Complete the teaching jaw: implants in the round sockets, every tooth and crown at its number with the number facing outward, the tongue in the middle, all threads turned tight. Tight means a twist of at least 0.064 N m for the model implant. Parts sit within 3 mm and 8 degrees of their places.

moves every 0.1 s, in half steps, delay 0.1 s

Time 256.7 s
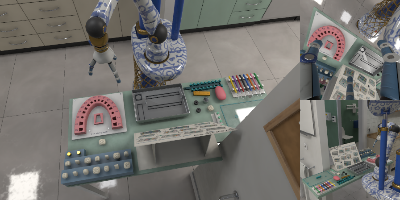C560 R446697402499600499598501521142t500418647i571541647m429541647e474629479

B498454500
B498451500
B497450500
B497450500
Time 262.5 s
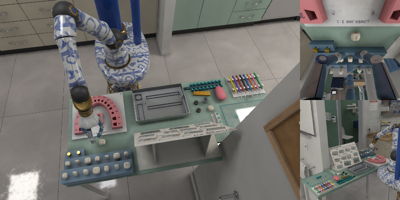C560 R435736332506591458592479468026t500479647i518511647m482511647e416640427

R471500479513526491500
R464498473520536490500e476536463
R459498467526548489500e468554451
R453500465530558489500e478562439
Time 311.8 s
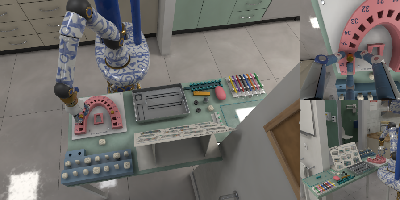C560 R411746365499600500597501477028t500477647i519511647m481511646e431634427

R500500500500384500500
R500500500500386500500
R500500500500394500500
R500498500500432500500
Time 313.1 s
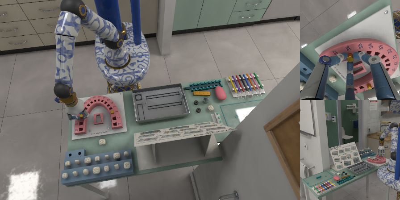C560 R411746365499600500577501564016t500485647i515508647m486508647e426634429

R500500500500556500500t500502499i499500499m502499499
R501500502500584500500t500505497i494497497m506496497
R501500502500606500500t500509495i490494494m510494494
R500500500500612500500t500511494i487493493m512492492
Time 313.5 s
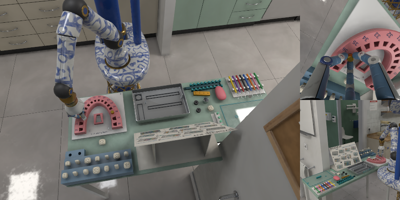C560 R411746365499600500600501508014t500486647i514507647m487508647e430634428

R500500500500614500500m512493493
R502498499500614500500
R502498499500614500500
R502498499500616500500
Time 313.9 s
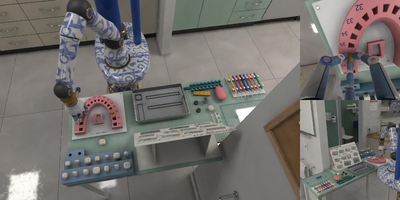C560 R411746365499600500570500429013t500486647i514507646m488507647e434634426

R502498499500616500500
R502498499498616501500
R502498499498616501500
R502498499500616500500
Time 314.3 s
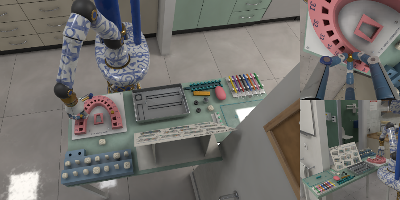C560 R411746365499600499488499401013t500486647i513507646m488507647e439634424

R501498497500614500500
R501498497500616500500
R499498498500614500500
R499498498498614501500
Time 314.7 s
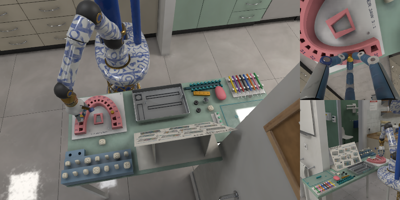C560 R411746365499600500415500447013t500486647i513507646m488507647e444634421

R499498498498614501500
R499498498500616500500
R499498498500616500500
R499498498500616500500
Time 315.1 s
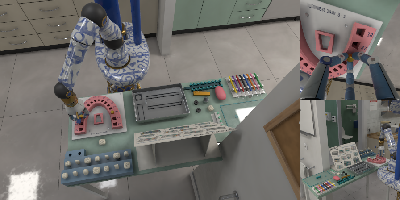C560 R411746365500600500405500531013t500486647i513507646m487507647e449635419

R499498498500616500500
R499498498501616502500
R500498500501608502500i489494494m511492493
R500498500498566501500e510502497
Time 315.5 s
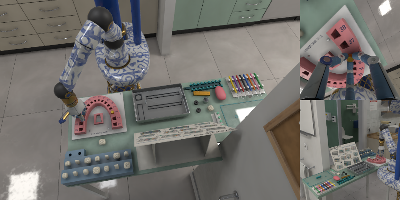C560 R411746365499600500463500593013t500487647i513507646m488508647e455638416

hold
R498498501500502500500
hold
Rt500508496i491495495m509494495
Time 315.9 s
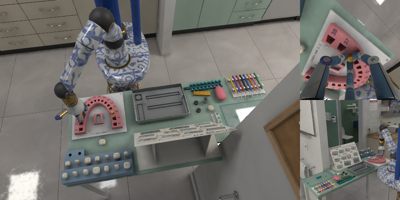C560 R411746365499600499472500596013t500486647i513507646m487507647e455637416

R500498500500498500500t500503499i497498499m503498499
R500498500500492500500t500499500i501500500m499500500
R500498500500468500500t500499500i501501500m499501500
R498498501500440500500t500498500i502501500m499501500
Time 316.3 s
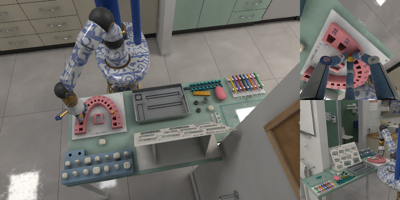C560 R411746365499600499461500592016t500485647i514508647m486508647e454637417

R500500500500414500500t500498500m499501500
R500500500500394500500t500494500i505503500m496503500
R500500500500386500500t500494500m495503499
R500500500500384500500
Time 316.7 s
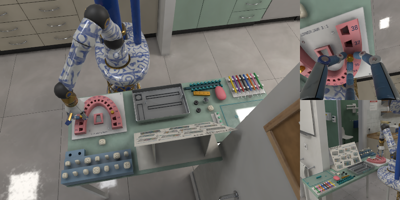C560 R411746365499600499408499540025t500480647i518510647m482510647e449635419

R500498500500384500500m498501500
R500498500500386500500
R498500501500386500500
R500500500500384500500
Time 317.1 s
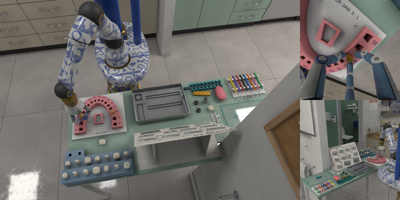C560 R411746365499600499411499454029t500478647i520511647m480511647e444634422

R500500500500386500500
R500500500502384499500
R500500500502384499500
R500500500500386500500
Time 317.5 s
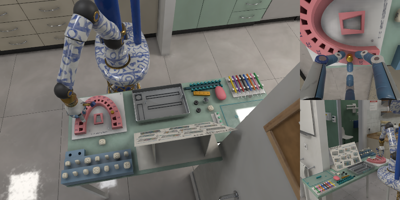C560 R411746365499600500479499402029t500478647i520511647m480511647e439634424

R501498502500384500500
R500498500500386500500
R500500500500386500500
R500500500500384500500
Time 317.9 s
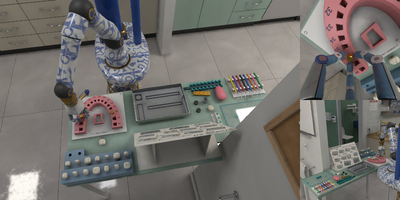C560 R411746365499600499563500422029t500478647i520511647m480511647e434634426

R500500500500386500500
R500500500500386500500
R500500500500384500500
R498500501500384500500
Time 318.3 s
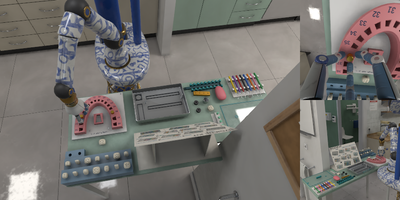C560 R411746365499600499600501499029t500478647i520511647m480511647e429634427

R500500500500384500500
R500498500500394500500
R500498500500434500500
hold
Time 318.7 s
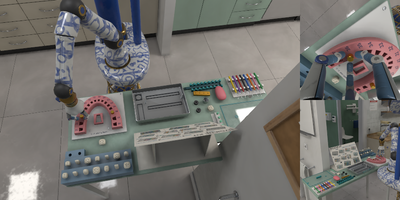C560 R411746365499600499575501566029t500478647i520511647m480511647e425635429

R500500500500498500500
hold
Rt500504500i497498500m503498500
Rt500506500i495497500m505497500
R501500502500502500500t500506500m505497500
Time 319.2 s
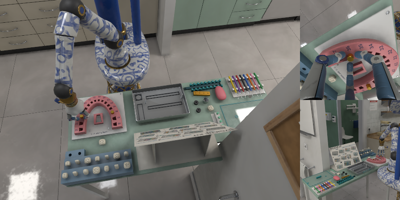C560 R411746365499600499574501567024t500481647i518510647m482510647e425635429

R501500502500506500500t500506500i495497500m505497500
R500500500500510500500t500506500i495497500m505497500
R500500500500530500500t500501500i495497500m505497500
R500500500500556500500t500503499i497498499m503499499
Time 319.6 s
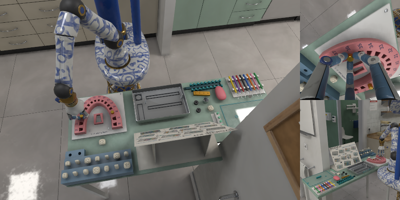C560 R411746365499600499582501558015t500485648i514508648m487508648e426634429

R500500500500584500500t500506497i493496496m507496496
R500500500500606500500t500511495i489495493m510494493
R500500500500614500500t500512494i487493492m512492492
R500500500500614500500
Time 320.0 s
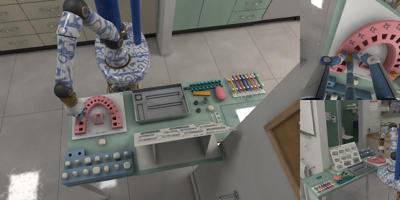C560 R411746365499600499599501486013t500486647i513507647m488507647e430634427

R502498499500614500500
R502498499500616500500
R502498499500616500500
R502498499500616500500
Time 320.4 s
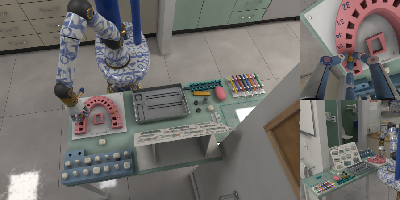C560 R411746365499600499553500415013t500486647i513507647m488507647e435634425

R500498500500616500500
R502498499500616500500
R502498499500616500500
R502498499500616500500
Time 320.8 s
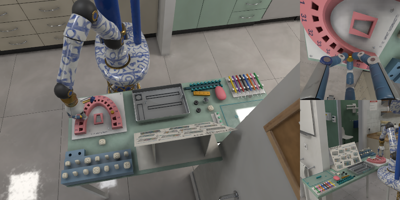C560 R411747365499600500467500405013t500486647i513507647m488507647e440634423

R502498499498616501500
R502498499498614501500
R499498498500616500500
R499498498500616500500
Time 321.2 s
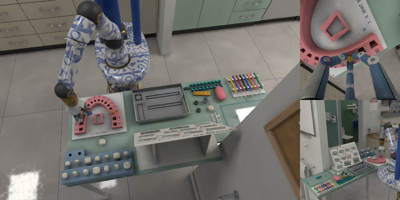C560 R411747365499600500406499466013t500486647i513507647m487507647e445635421

R500498500498616501500
R500498500498616501500
R499498498500616500500
R499498498500616500500
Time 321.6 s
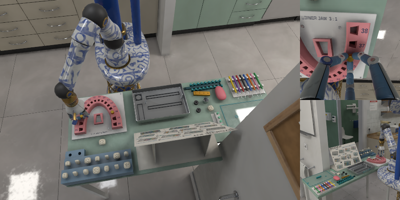C560 R411747365499600500414500551013t500486647i513507647m488507647e450636418

R500498500500616500500
R500498500500608500500
R500498500500566500500
R500498500501522502500
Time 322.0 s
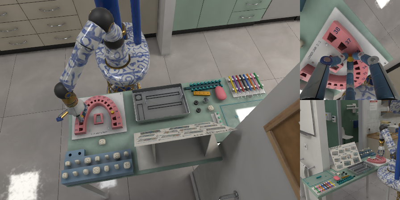C560 R411747365500600500470500595013t500486647i513508647m488507647e455638416

hold
R500498500500500500500
hold
Rt500508496i491495495m509494495
R500498500500498500500t500503499i497498499m503498499
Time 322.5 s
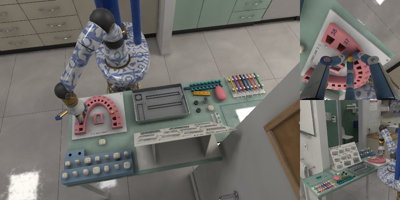C560 R411747365499600500472500596013t500486647i513508647m488507647e456638416

R498498501500492500500t500499500i501500500m499500500
R498498501500468500500t500499500i501501500m499501500
R500498500500440500500t500498500i502501500m499501500
R500500500500414500500t500498499m499501499
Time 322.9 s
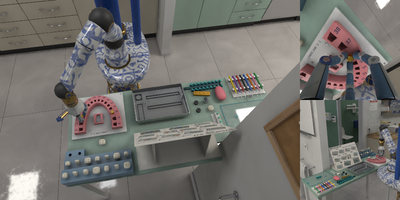C560 R411747365499600500449500586017t500484647i515509647m485508647e454637417

R500500500500394500500t500494499i505502499m496503499
R498498501500386500500t500494500i504502500m494503500
R498498501500384500500t500495500m496502500
R500500500500386500500
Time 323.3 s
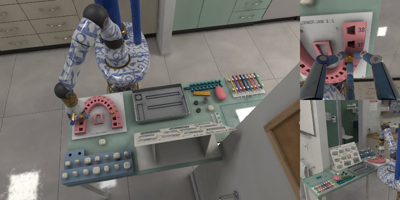C560 R411747365499600499402499519028t500478647i519510647m481511647e448635420

R500500500500384500500i501501500
R500500500500384500500
R500500500500384500500
R500498500500384500500
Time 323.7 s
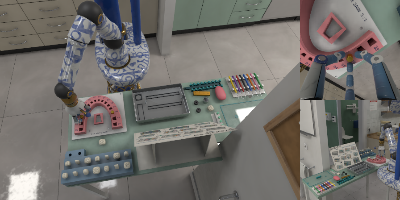C560 R411747365499600499424498436029t500477647i519511647m481511646e443634422

R500498500500386500500
R500500500502384499500
R500500500503384501500
R500500500500386500500
